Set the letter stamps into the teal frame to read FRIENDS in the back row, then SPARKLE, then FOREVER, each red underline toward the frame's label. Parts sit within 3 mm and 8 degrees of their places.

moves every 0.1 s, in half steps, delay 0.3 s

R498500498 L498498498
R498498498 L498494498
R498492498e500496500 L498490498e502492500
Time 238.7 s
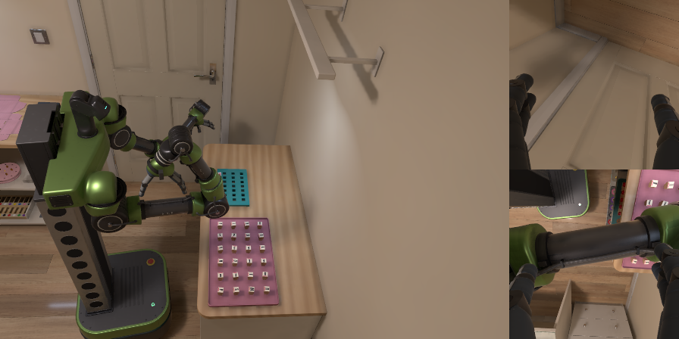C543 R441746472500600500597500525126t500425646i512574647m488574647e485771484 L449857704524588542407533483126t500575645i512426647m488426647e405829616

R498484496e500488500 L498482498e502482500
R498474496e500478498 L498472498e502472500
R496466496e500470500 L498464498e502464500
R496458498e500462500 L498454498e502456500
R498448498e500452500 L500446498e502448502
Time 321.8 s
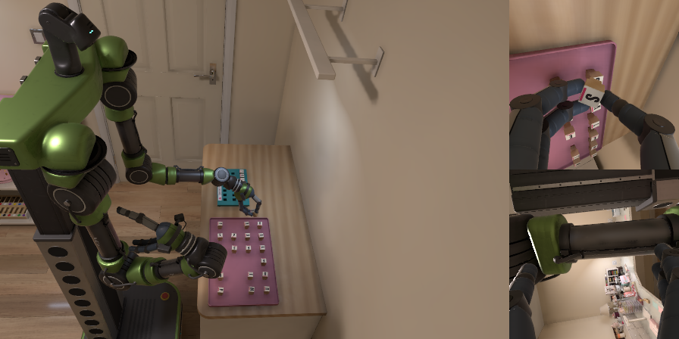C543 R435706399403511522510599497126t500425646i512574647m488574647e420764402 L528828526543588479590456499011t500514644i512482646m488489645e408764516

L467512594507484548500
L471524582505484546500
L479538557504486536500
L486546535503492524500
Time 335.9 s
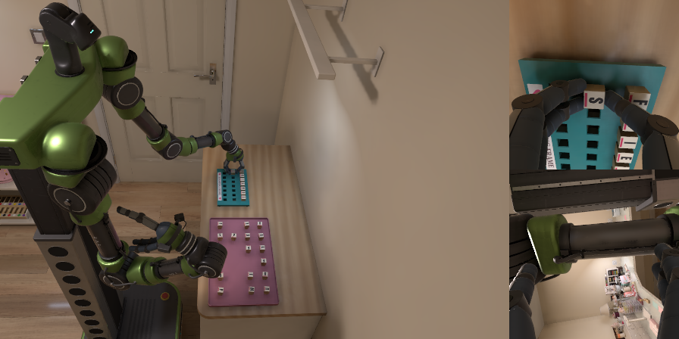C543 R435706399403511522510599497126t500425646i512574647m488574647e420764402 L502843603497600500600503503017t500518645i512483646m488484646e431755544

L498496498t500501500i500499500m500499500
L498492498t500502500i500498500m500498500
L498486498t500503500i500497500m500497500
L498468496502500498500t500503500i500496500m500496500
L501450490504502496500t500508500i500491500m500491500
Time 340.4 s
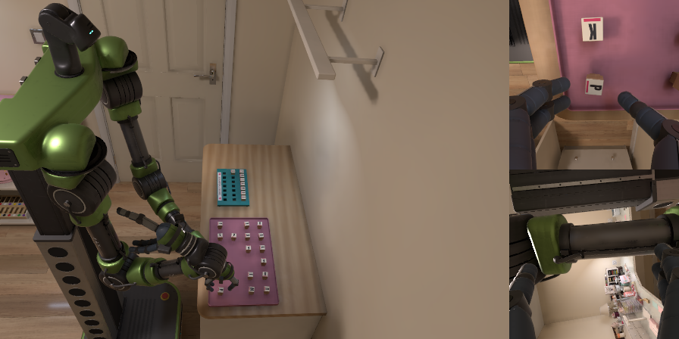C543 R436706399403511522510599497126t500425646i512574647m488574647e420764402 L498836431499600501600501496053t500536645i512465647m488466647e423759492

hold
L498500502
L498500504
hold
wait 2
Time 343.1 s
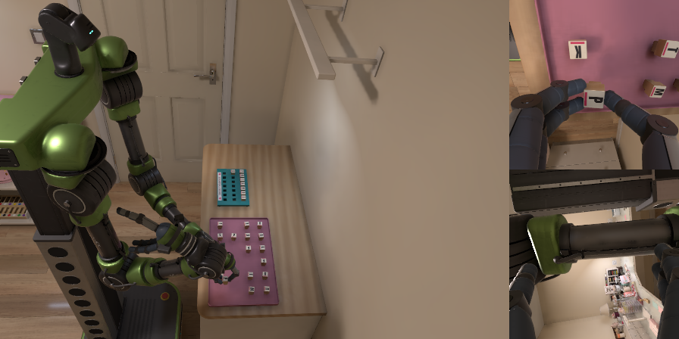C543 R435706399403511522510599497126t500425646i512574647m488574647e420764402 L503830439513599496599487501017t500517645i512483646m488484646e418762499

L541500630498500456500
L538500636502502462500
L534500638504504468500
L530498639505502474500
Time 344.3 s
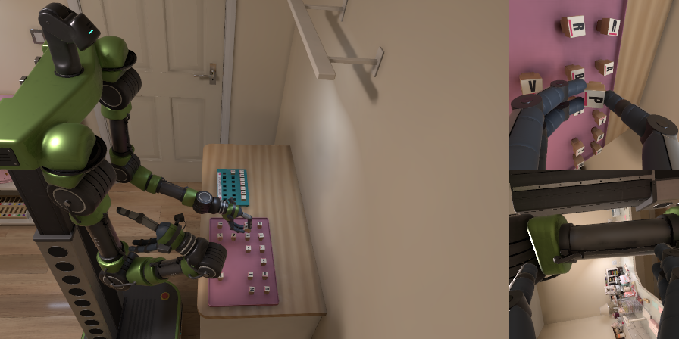C543 R435706399403511522510599497126t500425646i512574647m488574647e420764402 L520827502559580496580441502017t500517645i512483646m488484646e393764516

L494500643508498506500
L490504643507498512500
L484508643507498518500
L478508643507498522500
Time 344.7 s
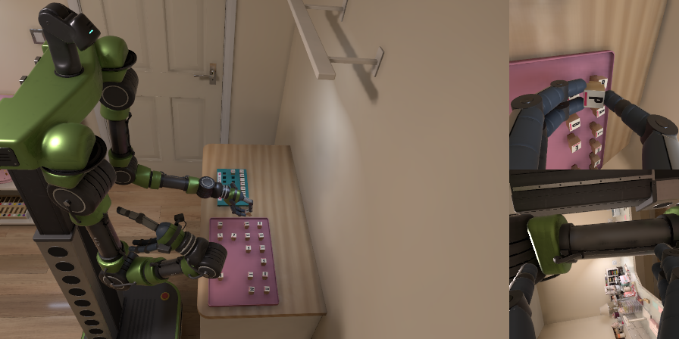C543 R435706399403511522510599497126t500425646i512574647m488574647e420764402 L521827525559581500581441500017t500517645i512483646m488484646e393764514

L474504644505500526500
L470502642506500530500
L466500640504500534500
L462500636502498540500
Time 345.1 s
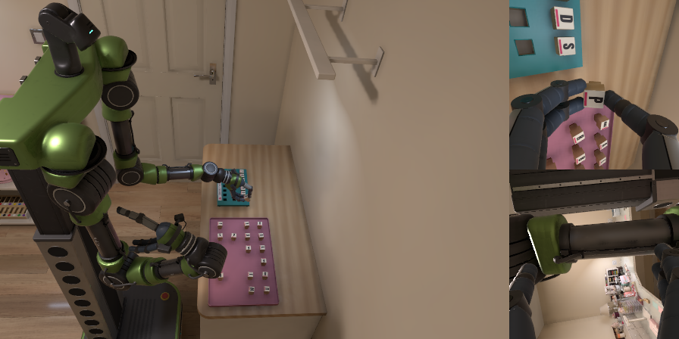C543 R435706399403511522510599497126t500425646i512574647m488574647e420764402 L519828548552585503586448498017t500517645i512483646m488484646e398764513

L457498633498496544500
L457498625497492548500
L456502615495490548500
L458512603493486548500
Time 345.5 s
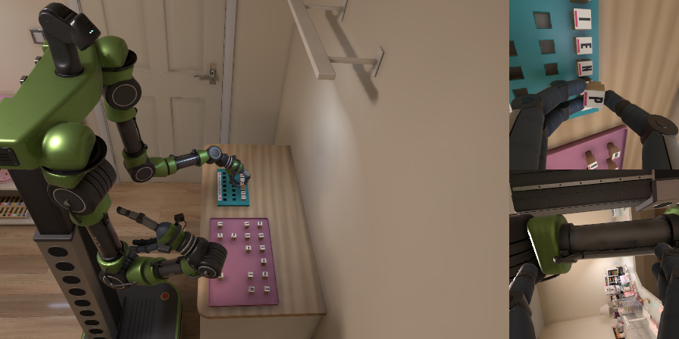C543 R435706399403511522510599497126t500425646i512574647m488574647e420764402 L513829571535594505594465497017t500517645i512483646m488484646e408764518

L461524588492484544500
L472538564494488534500
L482546537495492522500
L491536517
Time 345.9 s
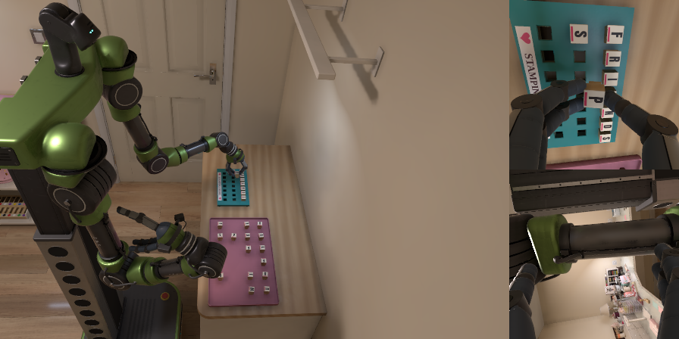C543 R435706399403511522510599497126t500425646i512574647m488574647e420764402 L506830589509600502600491503017t500517645i512483646m488484646e419762529

L494520504500498504500
hold
L498500498
hold
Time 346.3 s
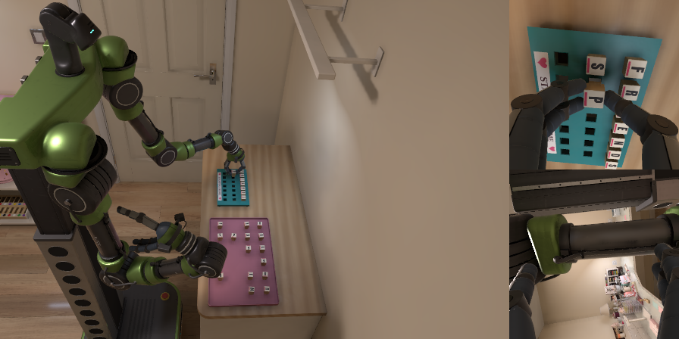C543 R436706399403511522510599497126t500425646i512574647m488574647e420764402 L503837596496600499600504508017t500517645i512483646m488484646e426758537

hold
hold
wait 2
L498498496
hold
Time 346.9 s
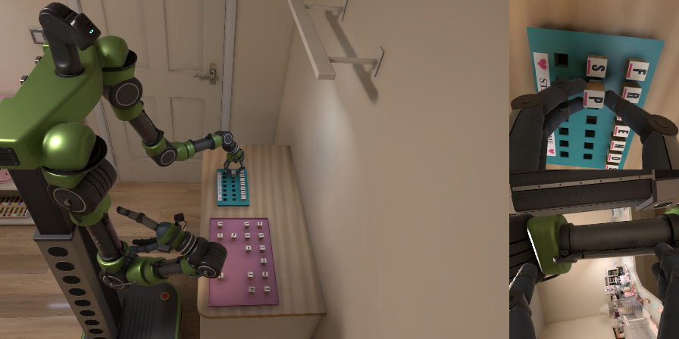C543 R435706399403511522510599497126t500425646i512574647m488574647e420764402 L503838596496600500600504508017t500517645i512483646m488484646e426758537

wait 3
L498500498500502500500
L498502498500504498500
L498506498500506498500
L498510498
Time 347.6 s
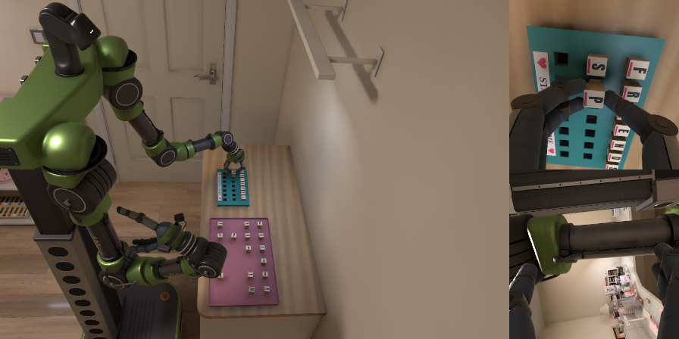C543 R435706399403511522510599497126t500425646i512574647m488574647e420764402 L503838595496600500600504508017t500517645i512483646m488484646e426758537

L498512498
L498512500
L498512500
L498514500
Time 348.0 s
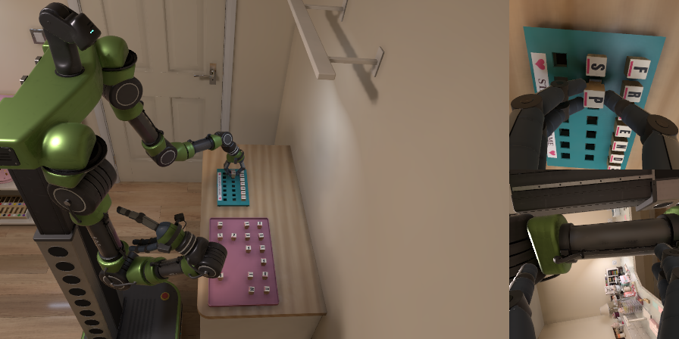C543 R435706399403511522510599497126t500425646i512574647m488574647e420764402 L503839595497600500600503506017t500517645i512483646m488484646e426758537

L498514498
L498512498
L498508498
hold
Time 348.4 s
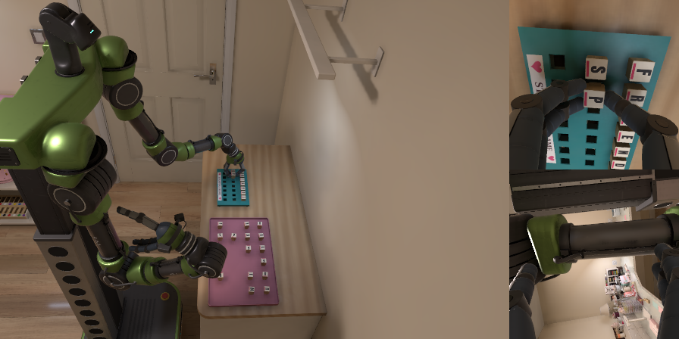C543 R435706399403511522510599497126t500425646i512574647m488574647e420764402 L503841595497600500600503505017t500517645i512483646m488484646e427758538

hold
hold
Lt500491497i500508497m500508497
L498496500t500497499i500503499m500503499
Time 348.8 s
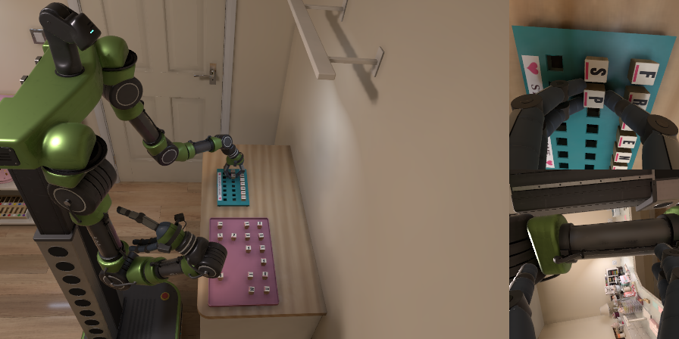C543 R435706399403511522510599497126t500425646i512574647m488574647e420764402 L503843595497600500600503505017t500517645i512483646m488484646e427758538

L498492500t500501500i500499500m500499500
L498486498t500502500i500498500m500498500
L500466496500502498500t500503500i500497500m500497500
L504448492502502492500t500504500i500496500m500496500
L517440479505506480500t500511500i500489500m500488500
L530446462510510467500t500514500i500486500m500485500
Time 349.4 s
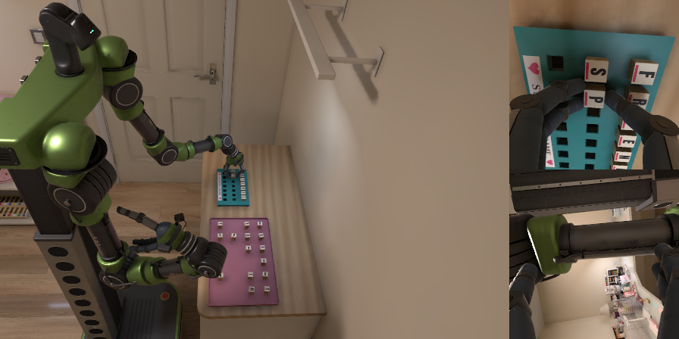C543 R435706399403511522510599497126t500425646i512574647m488574647e420764402 L503842595497600500600503505020t500519645i512482646m488482647e427758538

L543462450512512459500
L551478439513510453500t500507500
L558488431511506451500i500497500
L562496422511502449500
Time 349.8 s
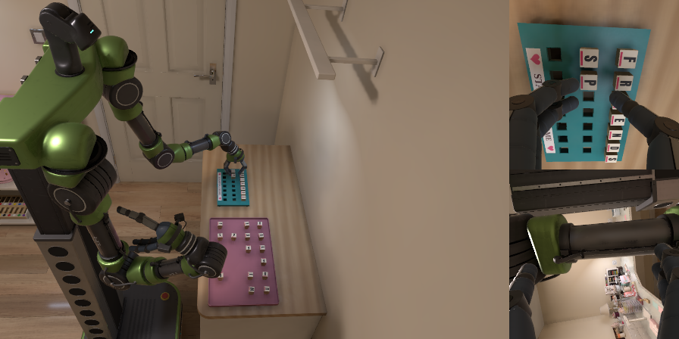C543 R435706399403511522510599497126t500425646i512574647m488574647e420764402 L505834593506600502600494503039t500529645i512473647m488473647e423760534

L569498410509496449500
L572498398509490451500
L572492388508484458500
L565488382506482466500
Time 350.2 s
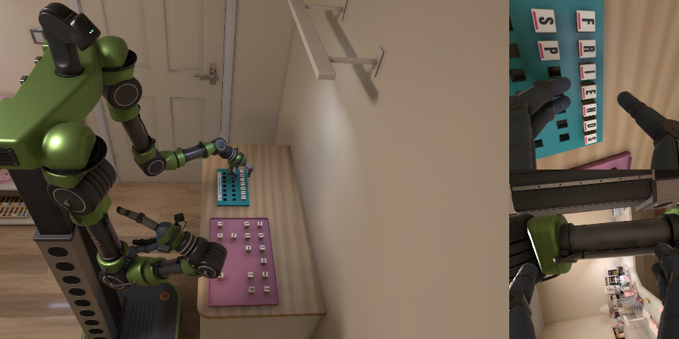C543 R435706399403511522510599497126t500425646i512574647m488574647e420764402 L515831582532595508595469497052t500535645i512466646m488466647e416763526

L557490375503480478500
L555492371501478490500
L548498363498476500500
L544502359496476508500
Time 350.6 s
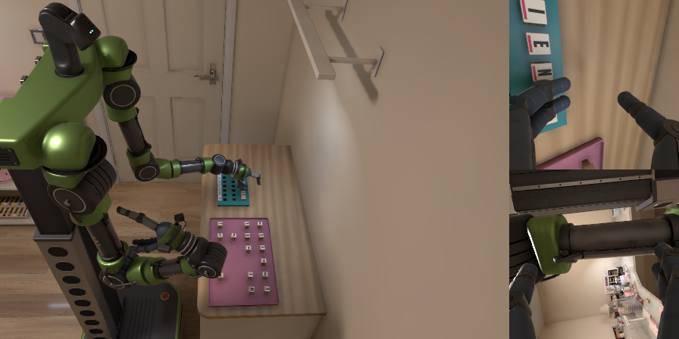C543 R435706399403511522510599497126t500425646i512574647m488574647e420764402 L528830565553583516584446500052t500535645i512466646m488466647e411764519

L534506358493480518500
L526508360492482529500
L514508363488486539500
L509506367486490545500
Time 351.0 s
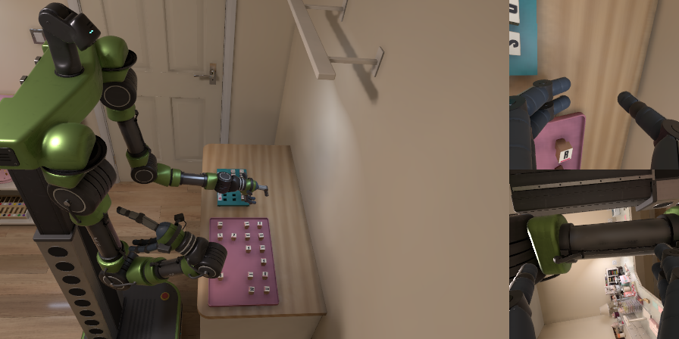C543 R435706399403511522510599497126t500425646i512574647m488574647e420764402 L537829544553581523582443511052t500535645i512466646m488466647e413764516

L501504378485498549500
L498502390485502551500
L495506404485508551500
L495512418487510549500
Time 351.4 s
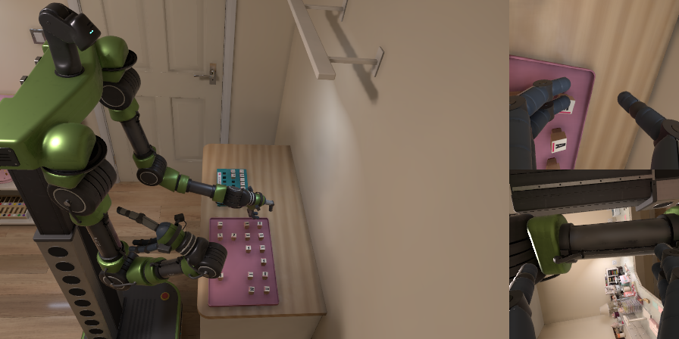C543 R436706399403511522510599497126t500425646i512574647m488574647e420764402 L541831523536590523589459521052t500535645i512466646m488466647e422762513

L495520438488510541500
L496524458492508533500
L497518476
hold
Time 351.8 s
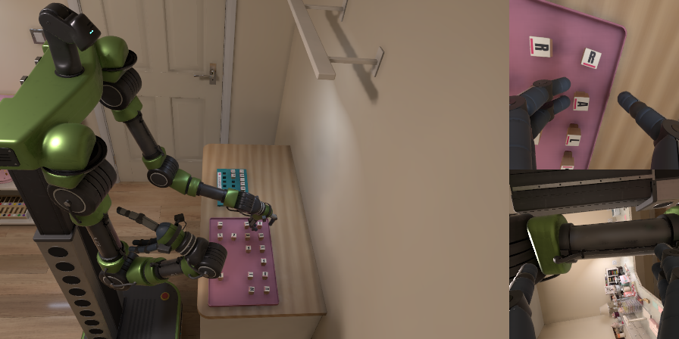C543 R435706399403511522510599497126t500425646i512574647m488574647e420764402 L540833506510598515597487521052t500535645i512466646m488466647e435758509

L498502496
hold
hold
hold
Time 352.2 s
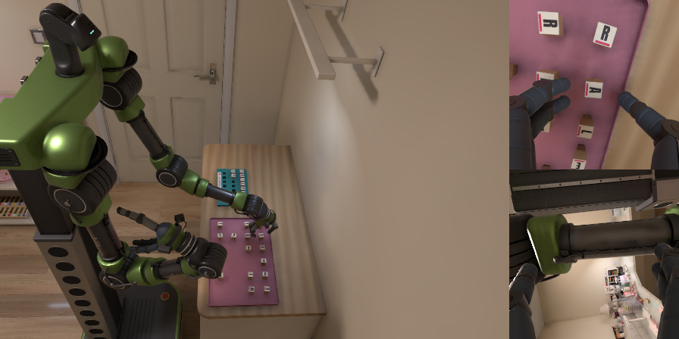C543 R436706399403511522510599497126t500425646i512574647m488574647e420764402 L539836500496599512598501518052t500535645i512466646m488466647e443755507

hold
hold
L498500502
hold
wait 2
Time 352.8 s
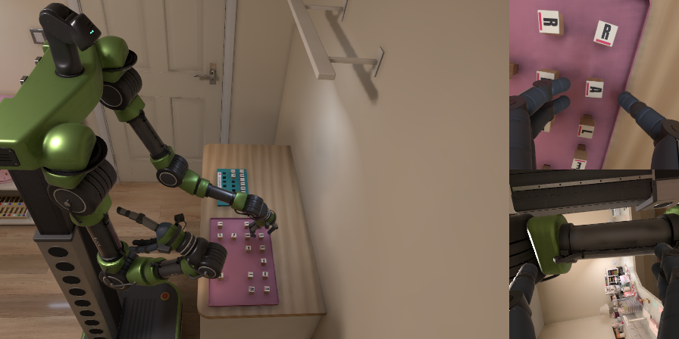C543 R436706399403511522510599497126t500425646i512574647m488574647e420764402 L539836500496599512598502518052t500535645i512466646m488466647e443755507

L498512502t500496500i500504500m500504500
L498524504t500488500i500512500m500512500
L498530504m500512500
L498530502t500488500i500512500m500512500
L498522500t500489500i500512500m500512500
Lt500497499i500502499m500503499
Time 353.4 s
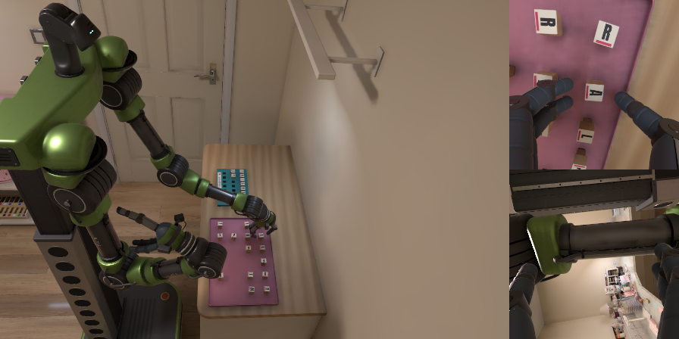C543 R435706399403511522510599497126t500425646i512574647m488574647e420764402 L539839501496599512598502518040t500529645i512472647m488472647e443754507

Lt500498500i500502500m500503500
Lt500498499i500502499m500502499
L498500502t500493498i500507498m500507498
Lt500488496i500510497m500510497
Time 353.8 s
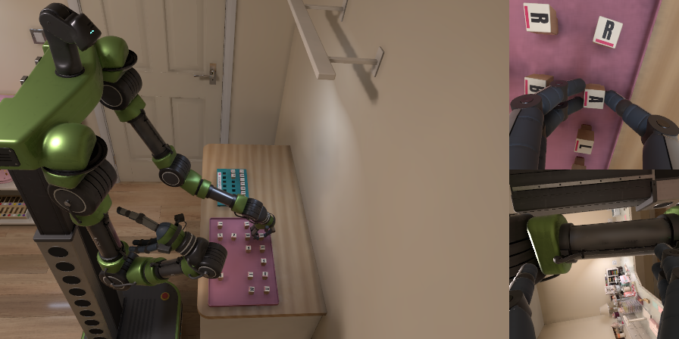C543 R436706399403511522510599497126t500425646i512574647m488574647e420764402 L539842501496599512598502518021t500520645i512481646m488482647e445753506

L498496502t500488496i500510497m500510497
L498488500
L498468500
L496446504500500496500
L497434518503496484500
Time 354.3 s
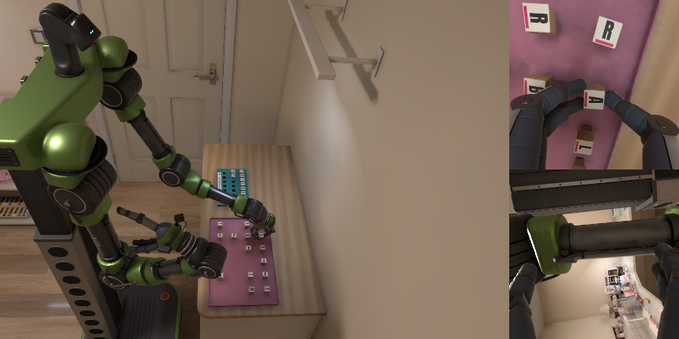C543 R435706399403511522510599497126t500425646i512574647m488574647e420764402 L539842501496599512598502518017t500517644i512483646m488484646e445753506

L498434534504492470500
L499448550508490460500
L499464562511490453500
L500480574513494453500
